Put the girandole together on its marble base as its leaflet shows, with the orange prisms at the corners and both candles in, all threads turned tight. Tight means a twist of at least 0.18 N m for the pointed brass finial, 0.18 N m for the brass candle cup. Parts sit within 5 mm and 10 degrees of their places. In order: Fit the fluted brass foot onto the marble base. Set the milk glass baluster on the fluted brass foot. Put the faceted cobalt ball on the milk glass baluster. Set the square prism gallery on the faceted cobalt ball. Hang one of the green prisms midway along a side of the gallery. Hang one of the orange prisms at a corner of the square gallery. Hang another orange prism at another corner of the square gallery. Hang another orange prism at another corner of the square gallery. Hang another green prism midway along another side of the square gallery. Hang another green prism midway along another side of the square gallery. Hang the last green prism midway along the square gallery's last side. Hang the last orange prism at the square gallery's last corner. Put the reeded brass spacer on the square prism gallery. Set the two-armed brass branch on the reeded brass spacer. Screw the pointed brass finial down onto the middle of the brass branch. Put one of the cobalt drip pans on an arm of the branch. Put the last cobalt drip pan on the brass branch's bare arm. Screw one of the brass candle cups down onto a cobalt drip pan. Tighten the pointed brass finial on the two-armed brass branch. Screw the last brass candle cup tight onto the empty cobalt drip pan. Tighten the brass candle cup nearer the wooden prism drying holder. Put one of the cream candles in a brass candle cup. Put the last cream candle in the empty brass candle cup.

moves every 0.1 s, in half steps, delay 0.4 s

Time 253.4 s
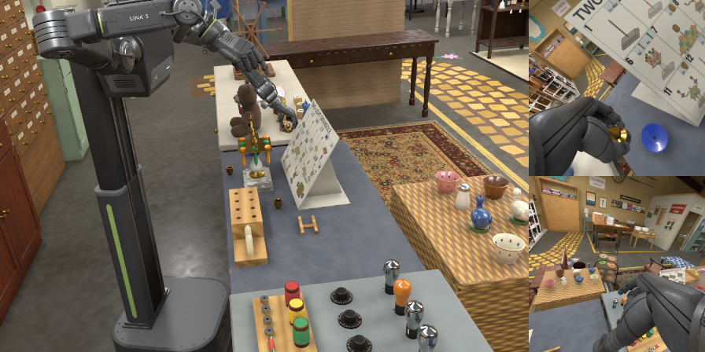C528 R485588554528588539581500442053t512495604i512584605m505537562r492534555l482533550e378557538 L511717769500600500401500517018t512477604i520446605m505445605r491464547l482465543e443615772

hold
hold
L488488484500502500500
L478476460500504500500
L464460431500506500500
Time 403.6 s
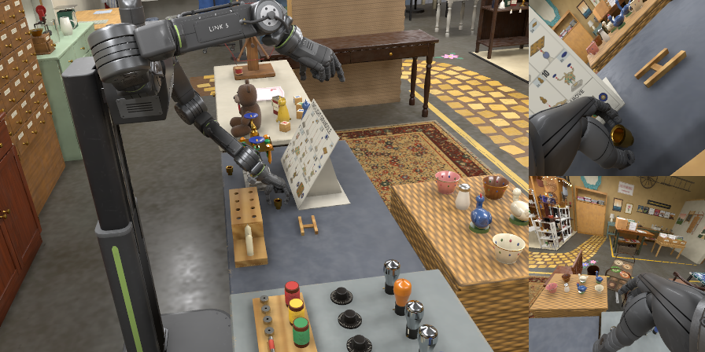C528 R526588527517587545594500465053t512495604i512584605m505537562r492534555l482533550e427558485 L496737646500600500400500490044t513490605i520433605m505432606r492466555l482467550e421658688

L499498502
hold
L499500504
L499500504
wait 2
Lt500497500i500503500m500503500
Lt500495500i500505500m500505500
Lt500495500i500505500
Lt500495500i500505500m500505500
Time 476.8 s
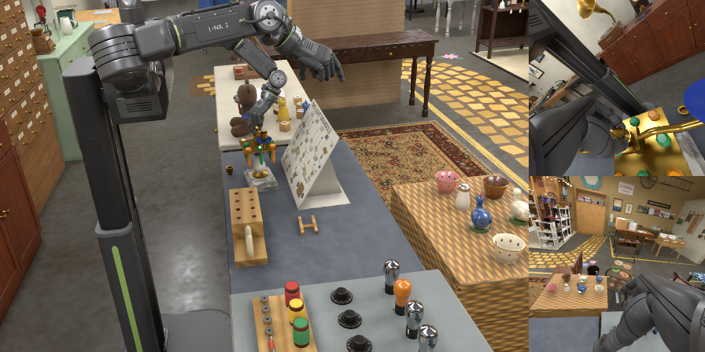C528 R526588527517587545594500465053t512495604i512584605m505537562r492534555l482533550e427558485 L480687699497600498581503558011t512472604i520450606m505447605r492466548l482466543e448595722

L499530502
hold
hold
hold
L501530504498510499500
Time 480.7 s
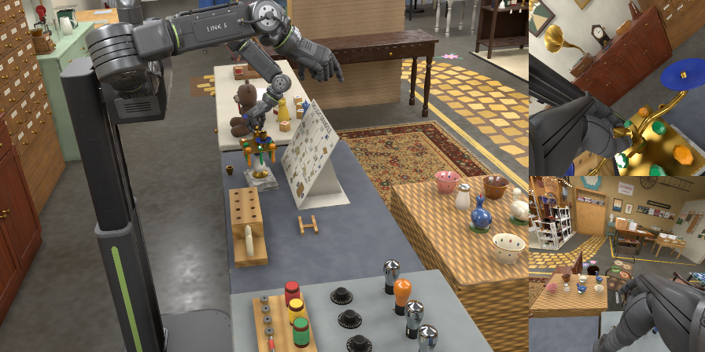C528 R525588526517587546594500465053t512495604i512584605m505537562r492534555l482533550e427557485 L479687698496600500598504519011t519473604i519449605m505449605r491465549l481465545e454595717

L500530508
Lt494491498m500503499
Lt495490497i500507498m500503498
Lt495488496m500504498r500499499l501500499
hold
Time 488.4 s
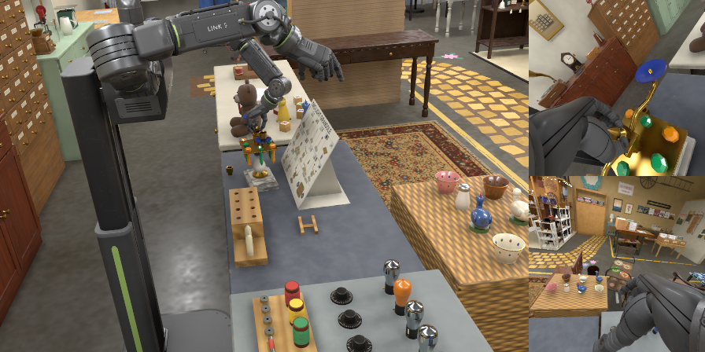C528 R525588527517587546594500465053t512495604i512584605m505537562r492534555l482533550e427557485 L480688700499600501598502480016t514471601i519443605m505441606r492466555l482467550e457593715

L497530497499520504500t489522503
Lm501503498
Lt495509501m501502499
L500506500500504500500t505492500
L500506500t509486499i500504500m500500501
Lt508486498m500499502
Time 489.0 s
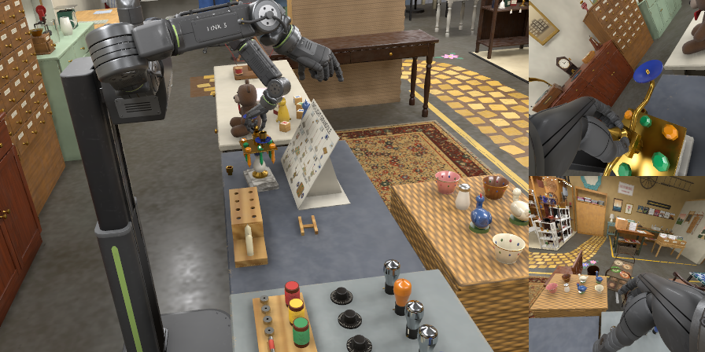C528 R525588527517587546594500465053t512495604i512584605m505537562r492534555l482533550e427557485 L480689700499600501596502472024t511480604i519445603m505443605r492466555l482467550e458593714

Lt506487497i499505500
Lt503492498i499501500m500494502
L498502499499500498500t501500499i500496501m500490502
L494496498498500493500t499503500i500494501m500488502
L492492498t498505500i501493501m501488501
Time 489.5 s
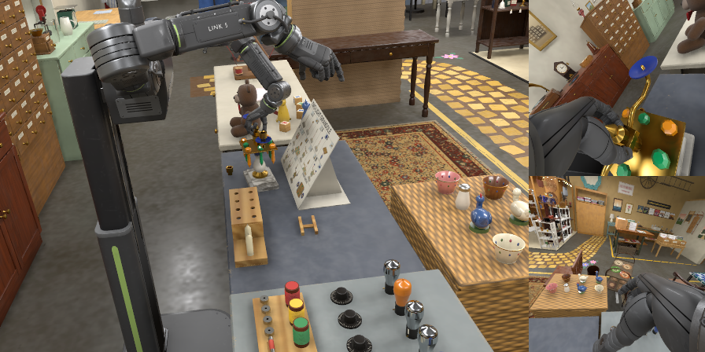C528 R525588527517587545594500465053t512495604i512584605m505537562r492534555l482533550e427558485 L480691699497600501595503469026t513483605i519444604m505444604r492466555l482467550e459594713

L492490500t497506501i501494501m501491501
L496488501499500498500i501497500m500500499
L496488501m500504500
Lm500505499
hold
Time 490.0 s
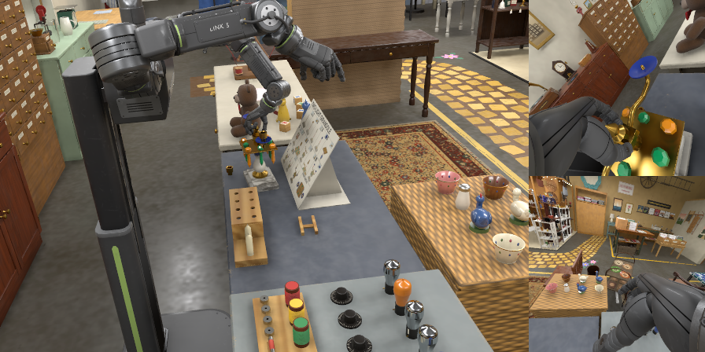C528 R526588527517587545594500465053t512495604i512584605m505537562r492534555l482533550e427558485 L480690699499600501595501469033t515481604i519438605m505433606r492466555l482467550e458593714

hold
hold
hold
hold
hold
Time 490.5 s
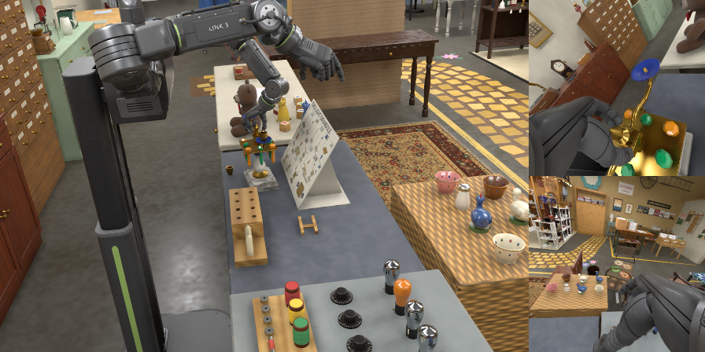C528 R526588527517587545594500465053t512495604i512584605m505537562r492534555l482533550e427558485 L479688699500600500595500468038t513486605i520435605m506435605r492466555l482467550e457592715

hold
L500502500
hold
hold
L498500501
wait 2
L498490501500476500500t500501500i500499500m500499500e497496503
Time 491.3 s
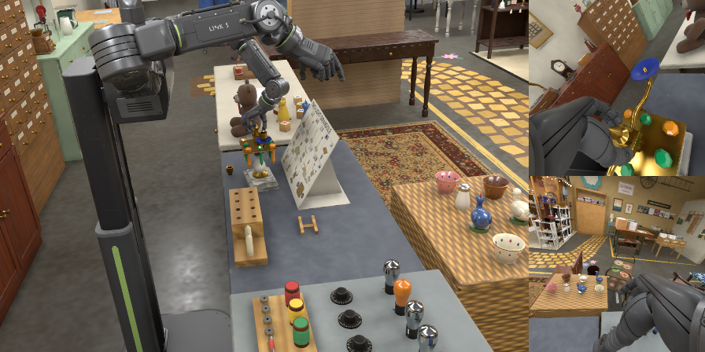C528 R526588527517587545594500465053t512495604i512584605m505537562r492534555l482533550e427558485 L479688699500600500595500469038t513486605i520435605m506435605r492466555l482467550e457592715

L498480499500452500500e486492512
L498468501500420500500e474494524
L498462501500398500500e459492534
L498456501500380500500e446492542
L498454501498370499500e436490548
L498456501498364499500e422492552
L498458499498366499500e405500553
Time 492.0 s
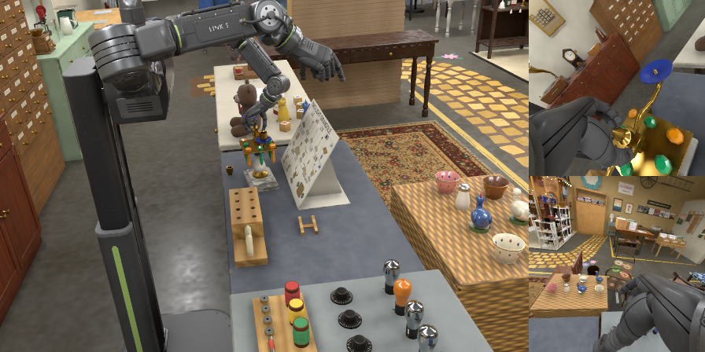C528 R526588527517587545594500465053t512495604i512584605m505537562r492534555l482533550e427558485 L479686699500600500599500489039t513486604i520435605m506435605r492466555l482467550e455591717

L498462499498376499500e397508551
L498468499498394499500e402512542
L498478501498426499500e429514527
hold
hold
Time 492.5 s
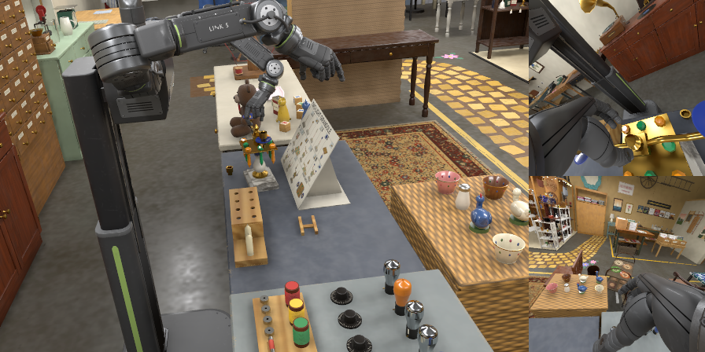C528 R526588527517587545594500465053t512495604i512584605m505537562r492534555l482533550e427558485 L479678699500600501573499569040t513487604i520434605m506435605r492466555l482467550e441589727

hold
hold
L498498499
L498496499
L498482499
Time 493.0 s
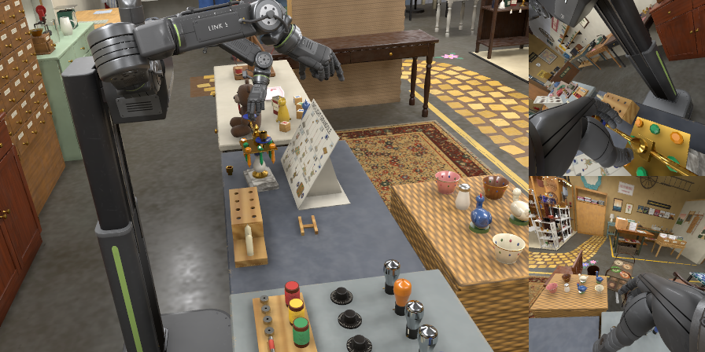C528 R526588527517587545594500465053t512495604i512584605m505537562r492534555l482533550e427558485 L479673699500600500532500595040t513487604i520434605m506435605r492466555l482467550e428591732

L498466499
L498458499
L498458499
L496470501
hold
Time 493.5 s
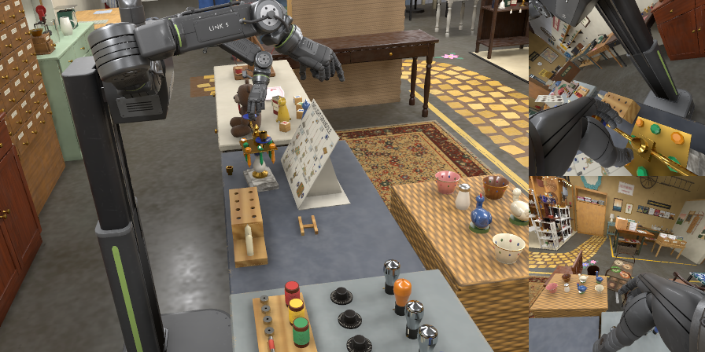C528 R526588527517587545594500465053t512495604i512584605m505537562r492534555l482533550e427558485 L479673699500600500531500595040t513487604i520434605m506435605r492466555l482467550e427591732

hold
L498498499
hold
hold
hold
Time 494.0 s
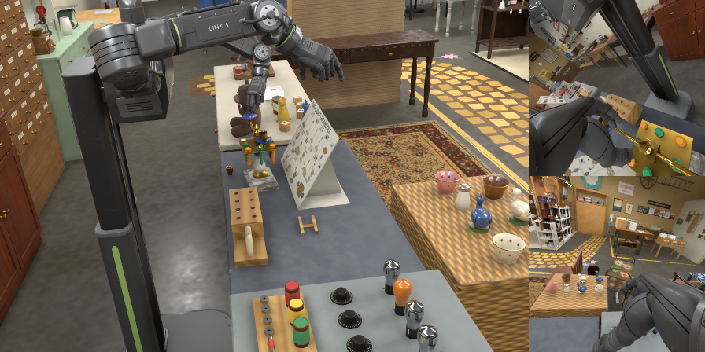C528 R526588527517587545594500465053t512495604i512584605m505537562r492534555l482533550e427558485 L479666699501600500532500595040t513487604i520434605m506435605r492466555l482467550e424590733

hold
B500506500
B500517500
B500529500
B500539500
B500547499
B500553499
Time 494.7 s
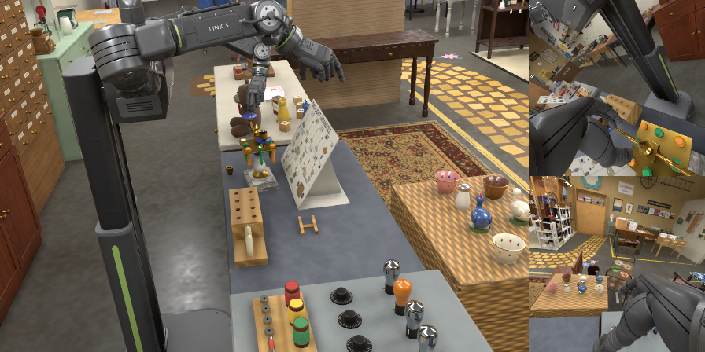C528 R526588527517587546594500465053t512495604i512584605m505537562r492534555l482533550e427558485 L479666700500600500532499595040t513487604i520434605m506435605r492466555l482467550e424590734

B500557500
B500558500
B500557499
B500553499
B500547500
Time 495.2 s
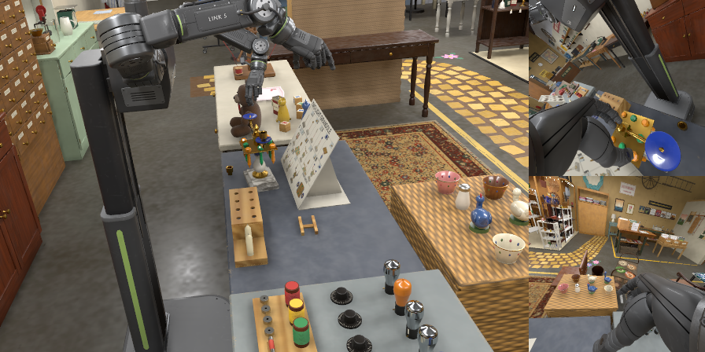C528 R523588553517588545594500465053t512495604i512584605m505537562r492534555l482533550e424557507 L477666725500600500532500595040t513487604i520434605m506435605r492466555l482467550e422590756

B500538500
B500528500
B500516500
hold
hold
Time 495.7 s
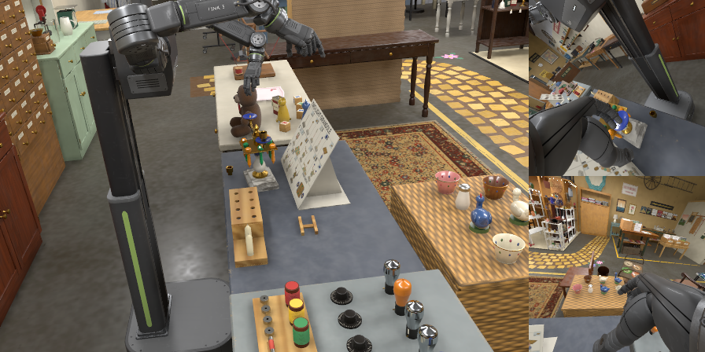C528 R520588582517588545594500465053t512495604i512584605m505537562r492534555l482533550e422558536 L474666754500600500532500595040t513487604i520434605m506435605r492466555l482467550e420590785

hold
hold
hold
L486510490500488500500
L472518467500476500500
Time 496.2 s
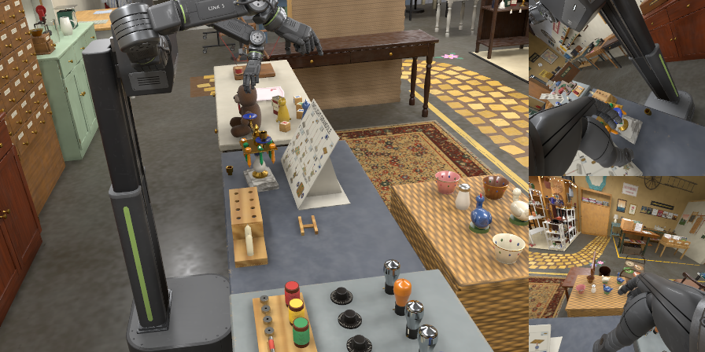C528 R520588586517587546594500465053t512495604i512584605m505537562r492534555l482533550e421558544 L474666758500600500532500595040t513487604i520434605m506435605r492466555l482467550e419590793

L454530436500458500500
L440540415500444500500
L428548399500432500500
L423552394498426499500
L423550394496424499500
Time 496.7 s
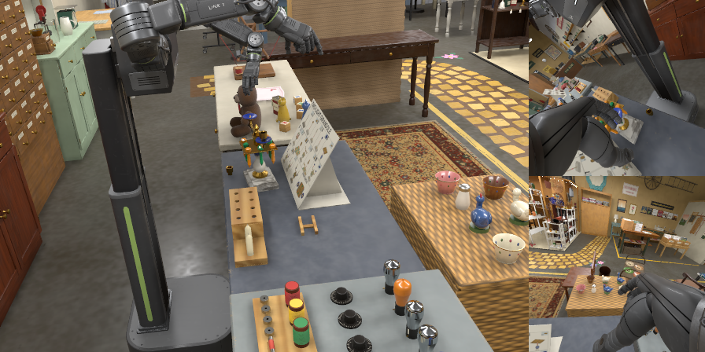C528 R520588587517588545594500465053t512495604i512584605m505537562r492534555l482533550e421558544 L472668756500600501525499597040t513487604i520434605m506435605r492466555l482467550e418590793

L426550397497426497500e466522500
L433552403497434497500e486530498
L441556411495444496500e504546493
L449566420492452498500e515560490
L461590436492464498500
